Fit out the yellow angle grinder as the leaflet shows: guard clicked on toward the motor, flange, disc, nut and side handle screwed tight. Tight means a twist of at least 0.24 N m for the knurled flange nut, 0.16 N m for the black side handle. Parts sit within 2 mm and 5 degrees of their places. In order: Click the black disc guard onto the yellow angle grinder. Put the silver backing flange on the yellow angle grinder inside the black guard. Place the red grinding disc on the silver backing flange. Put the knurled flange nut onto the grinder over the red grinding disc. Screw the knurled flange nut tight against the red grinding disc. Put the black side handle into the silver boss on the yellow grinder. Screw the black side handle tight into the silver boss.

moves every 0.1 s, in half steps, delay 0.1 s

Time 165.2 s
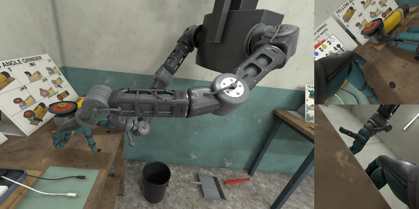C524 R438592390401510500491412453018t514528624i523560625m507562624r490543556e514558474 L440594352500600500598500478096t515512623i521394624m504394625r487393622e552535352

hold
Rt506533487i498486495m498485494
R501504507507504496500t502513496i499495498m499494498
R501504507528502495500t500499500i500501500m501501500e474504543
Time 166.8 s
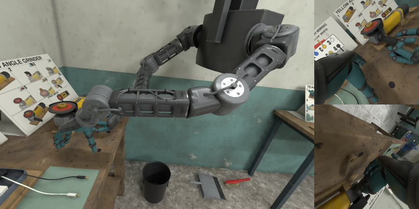C524 R438593391401511502505558419033t515523625i524571625m506571625r490540566e490543493 L440594352500600500598500478096t515512623i521394624m504394625r487393622e552535352

R501500499616488496500
R501498499615488497500
R501496499602490498500
R503498500584492499500e557498412
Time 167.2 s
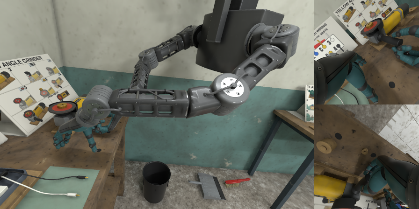C524 R438592391401511501511598486033t515523625i524571625m506571625r490540566e491533473 L440594352500600500598500478096t515512623i521394624m504394625r487393622e552535352

R501498501552496498500
R503502503
hold
hold
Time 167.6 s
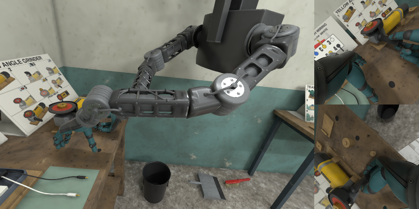C524 R438592391401512501512596526033t515523625i524571625m506571625r490540566e499532461 L440594352500600500598500478096t515512623i521394624m504394625r487393622e552535352

hold
R500500500t500506500i500496500m500495500
R497500503
Rt500505500i500495500m500495500
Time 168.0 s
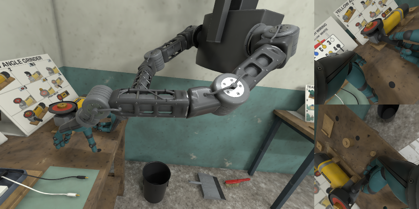C524 R438592391401512502512596526031t515524625i524570625m506570625r490540566e499532461 L440594352500600500598500478096t515512623i521394624m504394625r487393622e552535352

R499500501499500501500t501500500i500495500m500495500
Rt501500500i500495500m500495500
R499500501497500500500i500495500m500500499
Ri500495500m500501500
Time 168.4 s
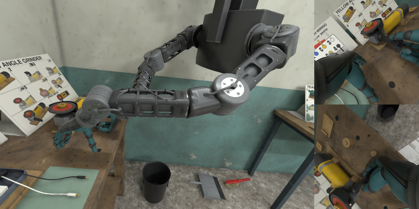C524 R438592391401512502512596525023t515526625i524563625m506564626r490540566e498533462 L440594352500600500598500478096t515512623i521394624m504394625r487393622e552535352

R497500500494502500500t500503499i500499499m500498499
R500500500476504501500t501516496i499494498m500490497r500501499
R500502500449506501500t503526492i498489496m499486495r500500497
R500502500419508501500t503529490i498487496m499485494
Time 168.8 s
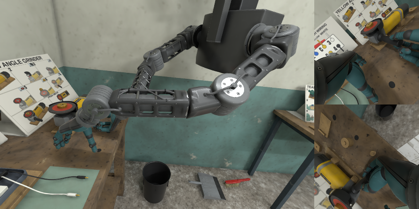C524 R438592391401512502512598518020t515527624i524562625m506564625r490540565e497533464 L440594352500600500598500478096t515512623i521394624m504394625r487393622e552535352

R501504499398512502500t504530488i498487495m499485493r500500497
R500502497387514502500t505533486i497486494m500483492r500500497
R500502497384512501500t505536484i497485493m500482491
R500500497384512501500t505537483i497484493m499481491r500500497
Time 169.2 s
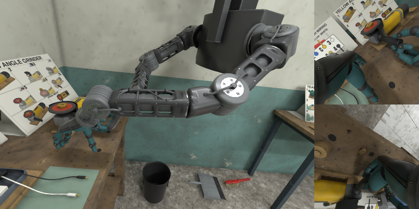C524 R438593391401512503509589454017t514529624i524560625m506563625r490540561e490539483 L440594353500600500598500478096t515512623i521394624m504394625r487393622e552535352

R500500497388512503500
R500500497398512502500t506537483r500501497
R501498499405510504500
R500498500409510502500
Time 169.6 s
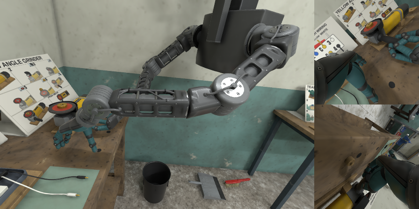C524 R438593391401512502502532405017t514529624i525559625m506563625r490541558e496552497 L440594352500600500598500478096t515512623i521394624m504394625r487393622e552535352

R501498501412510502500r500501499
R500500503415512503500
R501500504409514502500
R501502504404514502500t505538482r500501499
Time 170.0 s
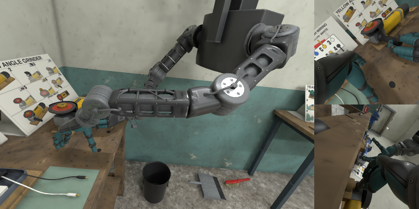C524 R438593390401513501495471404017t515529624i525559624m506563624r490542557e506560496 L440594352500600500598500478096t515512623i521394624m504394625r487393622e552535352

R503502506405514501500
R503502506416514501500e538486399
R504502507435512500500
R504502507465508500500
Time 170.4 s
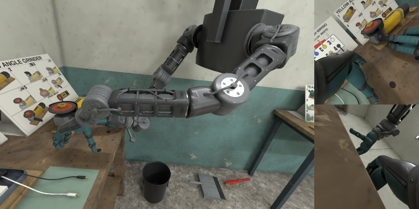C524 R438593390401512500491420441017t515529624i525559624m505563624r490543556e513560480 L440594352500600500598500478096t515512623i521394624m504394625r487393622e552535352

hold
hold
R504504507500504497500
hold
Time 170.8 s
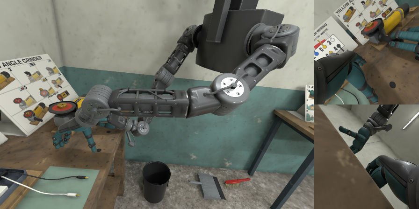C524 R438592390401511500490412454017t515529625i525559624m506563624r490543556e516558473 L440594352500600500598500478096t515512623i521394624m504394625r487393622e552535352

Rt504534486i496487495m500485494
R503504509t501515496i498495498m500493498e493498504
R501504510504504499500t500499500i500501500m500501500e487496509
R500504508524502497500t500497500i501502500m500503500e474504540
R498502510550498498500t499495500i501503500m500504500
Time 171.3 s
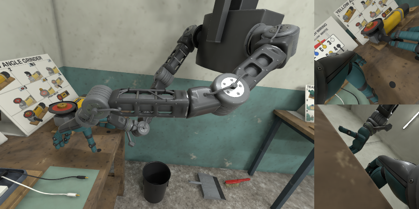C524 R438592390401511500490412454019t516528625i525560625m506563625r490543556e514558473 L440594352500600500598500478096t515512623i521394624m504394625r487393622e552535352

R497502508575494498500t499492499i500508500m500508500r500499504
R497502503595490499500t499495499i499508500m500509500r500498506
R499502499600488499500t500499500i498507500m500504501r500498508
R500498497595488499500i498503500m500499500e462482559
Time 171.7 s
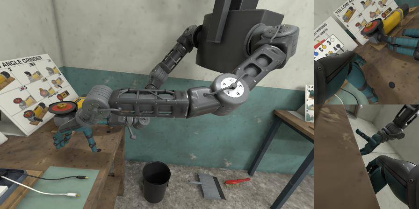C524 R438593391401512502491442419035t515521624i526569625m506572625r490541559e506559489 L440594353500600500598500478096t515512623i521394624m504394625r487393622e552535352

R500498497589488499500t500502500i499500500r500500504
R502498496589488499500i499498500r500500502
R502500496589488499500e460460501
R500500497593488498500
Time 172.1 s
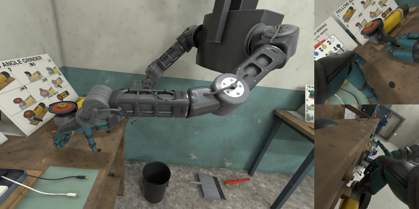C524 R438593391401512502498502400034t515523624i524572625m506571625r490541565e500555498 L440594352500600500598500478096t515512623i521394624m504394625r487393622e552535352

R499500501601490497500
R500500503608488498500
R503500500612486497500
R501500501615488497500
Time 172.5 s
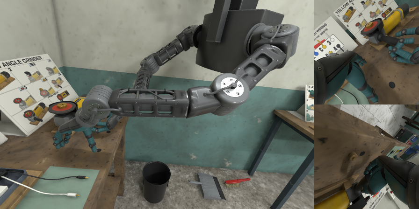C524 R438593391401511502506565424033t515523624i523571625m506571625r490540566e491544492 L440594352500600500598500478096t515512623i521394624m504394625r487393622e552535352

R500498500618488497500
R499498501610490498500
R500498503593492498500
R501498501568494497500
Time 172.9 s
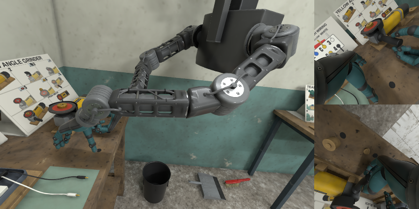C524 R438592391401511501511599494033t515523624i523571625m506571625r490540566e493534472 L440594352500600500598500478096t515512623i521394624m504394625r487393622e552535352

R501498501535498497500
hold
hold
hold
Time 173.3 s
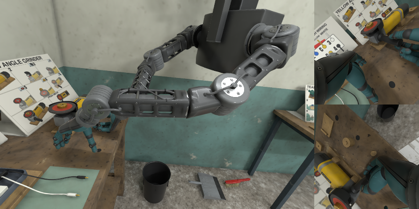C524 R438592391401512502512596525033t515523624i523571625m506571625r490540566e498532462 L440594352500600500598500478096t515512623i521394624m504394625r487393622e552535352

Rt500502500i500498500m500497500
R500502500t500504500i500496500m500496500
R500502500499500501500m500496500
Rt500504500i500496500m500496500
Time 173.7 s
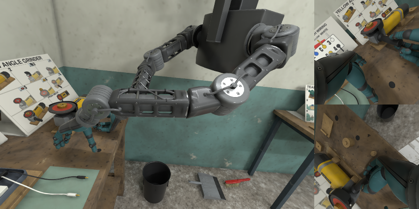C524 R438592391401512502512596524028t515525624i523568625m506568625r490540566e498532462 L440594352500600500598500478096t515512623i521394624m504394625r487393622e552535352

Rt500504500i500496500m500496500
Rt500499500i500496500m500496500
R501500501497500500500i500496500m500496500
R501500501494502500500i500496500m500501500
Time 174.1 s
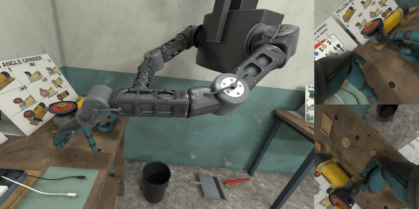C524 R438592391401512502512596524023t515526624i523563625m506564625r490540566e498532462 L440594352500600500598500478096t515512623i521394624m504394625r487393622e552535352

R500500500473504500500i500496500
R499500499449506501500i500498500e464504555
R499502501419508501500t501514497i499495498m500493498r500500499
R499502499398512502500t502523493i498491496m500488496r500500497
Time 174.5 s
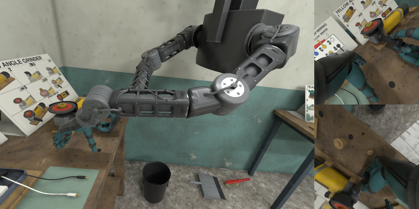C524 R438592391401512502512599499023t515525624i524561625m506565625r490540566e494533468 L440594352500600500598500478096t515512623i521394624m504394625r487393622e552535352

R500502497387512502500t502519495
R502500496384512501500t503522493i499491497m500489496r500500497
R500500494387512502500t503525491i498489496m499487495r500500497
R499498496390512502500t504530488i498486495m499484493
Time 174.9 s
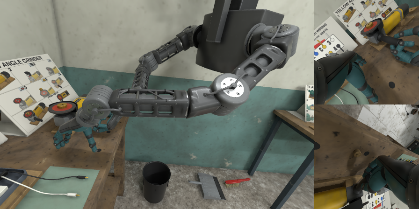C524 R438593391401512502507570429018t515529624i524560625m506563625r490540562e490541488 L440594353500600500598500478096t515512623i521394624m504394625r487393622e552535352

R500498497397512503500t504533485i497484493m499483492r500500497e544562544
R500498500404512502500t503530488i497486495m500485494
R499498501409510502500t503534484i497484493m500482492r500501497
R500498503411512504500
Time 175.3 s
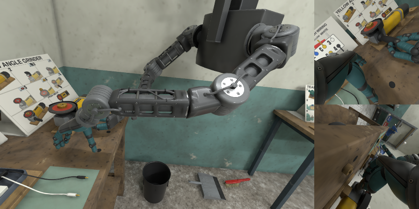C524 R438593390401513502499507400017t516529624i523559625m506563624r490541559e497553498 L440594352500600500598500478096t515512623i521394624m504394625r487393622e552535352

R498498504411514504500t503535484i497484493
R498500507407514502500r500501499
R498500507401514502500
R498500510404514502500
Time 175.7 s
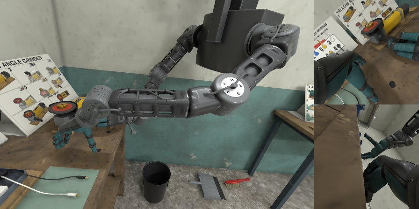C524 R438593390401512500493446416017t515529624i525558624m508564624r490542557e506560493 L440594352500600500598500478096t515512623i521394624m504394625r487393622e552535352

R498502510415514500500e541486394
R500502511439512499500t506535484i496486494r500501499e530480412
R500500511
R500502511492508500500
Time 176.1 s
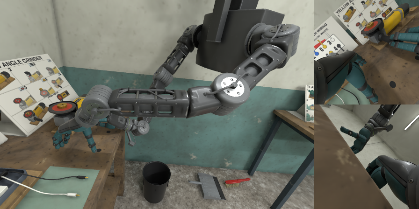C524 R438592390401511499491412454017t515529624i524558624m508563624r490543556e514558474 L440594352500600500598500478096t515512623i521394624m504394625r487393622e552535352

R498502513499506499500
hold
R500504511
Rt502527490i498488496m498487495
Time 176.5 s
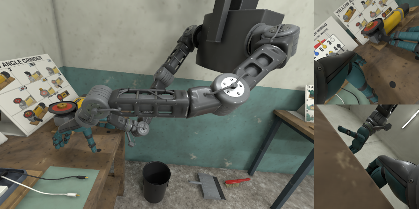C524 R438592390401511500491411456017t517529624i523559624m508563624r490543555e515557472 L440594352500600500598500478096t515512623i521394624m504394625r487393622e552535352

Rt500510498i499496499m499495499
R500504511507504496500t500499500i500501500m500501500
R500504511530502497500t500497500i500503500m501503500e470506550
R498504510555498498500t499495500i500504500m501505500
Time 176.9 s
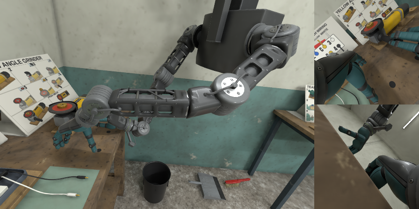C524 R438593390401512500489412453021t518528625i524562625m507565625r490543555e515557473 L440594352500600500598500478096t515512623i521394624m504394625r487393622e552535352

R496502507581492499500t498492500i499507500m500508500r500498504
R496502504599490498500t498496500i499507500m499508501r500497506
R497500500603488500500i499506500r500498508e449482580
R500498497598488499500t499501500i500502500m499499500
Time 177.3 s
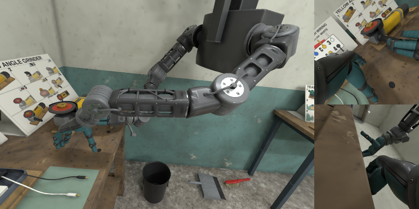C524 R438593391401512502492452412036t516521624i523571625m507574625r490541560e505558490 L440594353500600500598500478096t515512623i521394624m504394625r487393622e552535352

R500498497593488498500i501499500m500497500r500500504e459468532
R500498497592488499500m500497500
R497498497592488499500
R499500499599488498500r500500501e456442473
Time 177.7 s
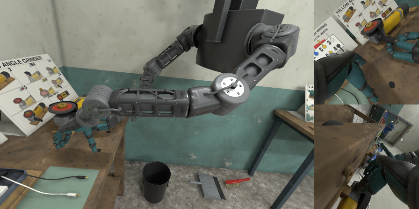C524 R438593391401511502500516401034t515522624i524571625m507571625r490540565e497552498 L440594352500600500598500478096t515512623i521394624m504394625r487393622e552535352

R500500500606488497500
R500500503612488497500
R501500501615488497500
R501500501615488497500
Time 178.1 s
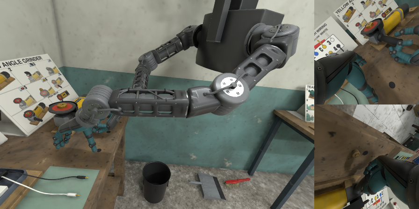C524 R437593391401511502508578438034t515522625i524571625m507571625r490540566e489540489 L440594352500600500598500478096t515512623i521394624m504394625r487393622e552535352

R501498501615488497500
R500496503602490498500
R501496501582492497500e551496414
R500498503551496499500
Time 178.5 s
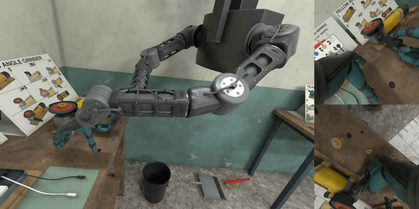C524 R437592391401511501511599507034t515522625i524571625m507571625r490540566e493531469 L440594352500600500598500478096t515512623i521394624m504394625r487393622e552535352

R503502503523500498500
hold
hold
hold
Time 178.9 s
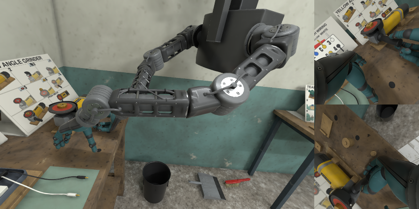C524 R438592391401512502512596523034t515522625i524571625m507571625r490540566e498532462 L440594352500600500598500478096t515512623i521394624m504394625r487393622e552535352

R499500499t500505500i500495500m500495500
R499500499499500501500
Rt500505500i500495500m500495500
Rt500505500i500495500m500495500
R500500500499500499500t500505500i500495500m500495500
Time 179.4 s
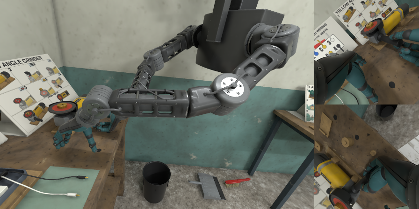C524 R438592391401512502512597523024t515527625i524566625m507566625r490540566e498532462 L440594352500600500598500478096t515512623i521394624m504394625r487393622e552535352

R500500500497500500500t499500500i500495500m500499500
Rt500507498i499497499m500496498
R499500501494500500500t502523493i498491497m499489495r500500498
R499500499475504499500t504535485i497485494m499483492r500500497
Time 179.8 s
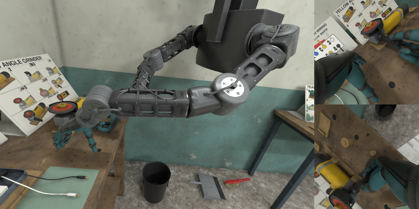C524 R438592391401512502512597521021t515527625i524562626m507565626r490540566e498532463 L440594352500600500598500478096t515512623i521394624m504394625r487393622e552535352

R500502500449506501500t503529489i498488495m499486494r500500497
R500504500419510501500i498487495m499485493r500500497
R501504499398512502500t504531487i497485494m499483492r500500497
R501504499387512502500t505535485i497483494m499482492r500500497
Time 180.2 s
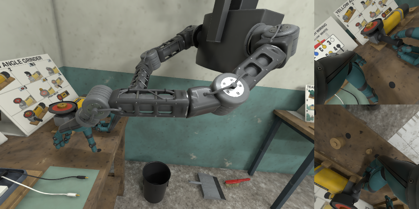C524 R437592391401512502511599489018t515530624i524561625m506564625r490540563e492535473 L440594352500600500598500478096t515512623i521394624m504394625r487393622e552535352

R500502497384512501500t505538482i497482493m499480491r500500497
R500502497387512502500r500501497
R502500496390512502500m500481492r500501497
R500500497398510502500
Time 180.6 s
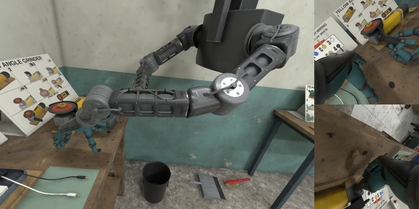C524 R437593391401512503505562422017t515530624i524560625m504563625r490541559e492545492 L440594353500600500598500478096t515512623i521394624m504394625r487393622e552535352

R501498499405510504500
R500498500409510502500r500501499e548548505
R499498501409512502500
R500500503409512502500
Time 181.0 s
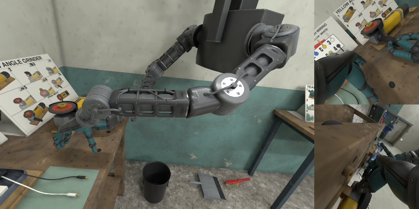C524 R437593391401512502498499400017t515530624i525560625m504563625r490542556e501557498 L440594352500600500598500478096t515512623i521394624m504394625r487393622e552535352

R500500506407514502500
R500500506401514502500
R501500507402514501500
R501502507414512501500
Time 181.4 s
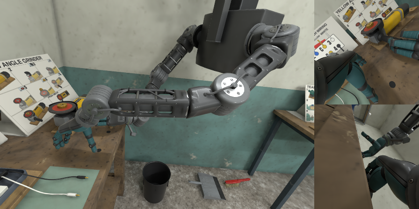C524 R437593390401512501492439421017t515530625i525560625m504563625r490542556e509561489 L440594352500600500598500478096t515512623i521394624m504394625r487393622e552535352

R503502509436510499500e533478409
R501502510466508499500e516482447
R501502510
hold
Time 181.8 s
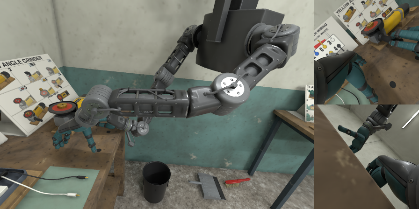C524 R437592390401511500491410457017t516529625i525560625m504562625r490542556e515557472 L440593352500600500598500478096t515512623i521394624m504394625r487393622e552535352

hold
R501504510503504497500t501533487i497487495m501486495r500501500
R500504508507504496500t500513496i498495498m501495498
R500504508527500497500t500499500i500501500m500501500r500499500
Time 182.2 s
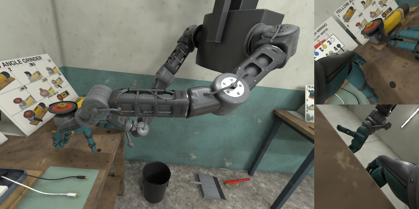C524 R437592390401511500490410457017t517529625i525560625m505562625r490543556e516557471 L440593352500600500598500478096t515512623i521394624m504394625r487393622e552535352

R500504506554496496500t499497500i500502500m499503500r500499500e456510582
R498504507582492497500t499495500i500504500m499505500
R497504503599490498500t498491499i500508500m500509500r500499504
R500502500603488500500t498495499i499508500m501510500r500499505e452488586
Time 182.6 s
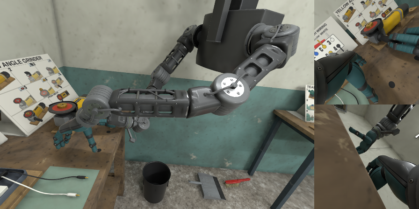C524 R437593391401512502490429430024t517526625i525565625m504566625r490542556e509559484 L440594353500600500598500478096t515512623i521394624m504394625r487393622e552535352

R501500499599488498500t498499500i498506500m502504501r500499505
R500496497593488498500i499501500m502499500r500499506
R500498497589488499500m501497500e463466518
R502498496589488499500t500501500i500498500
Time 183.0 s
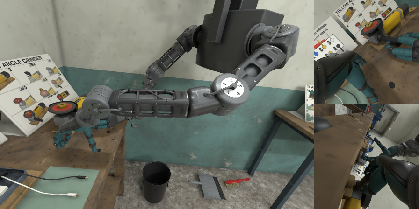C524 R437593391401512503496490401036t515522625i524573625m506573625r490541562e501556497 L440594353500600500598500478096t515512623i521394624m504394625r487393622e552535352

R499500499593488498500r500500502
R500500500599488498500r500500501
R501502501606488497500e462434442
R501502501612488497500
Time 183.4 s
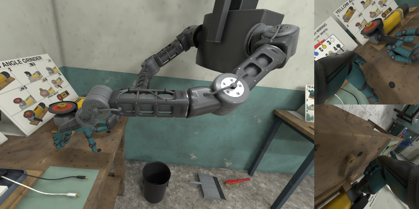C524 R437593391401511502504552415033t515523625i524571625m506571625r490540566e492546494 L440594352500600500598500478096t515512623i521394624m504394625r487393622e552535352

R500498503615488497500
R501498501615488497500
R500498500603490497500
R500498500588492498500
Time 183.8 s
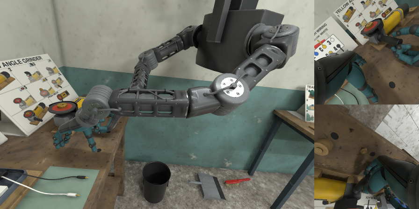C524 R437592391401511501510597477033t515523625i524571625m506571625r490540566e490535477 L440594352500600500598500478096t515512623i521394624m504394625r487393622e552535352

R500496503558496498500
R501498501
R499500501507500499500
hold
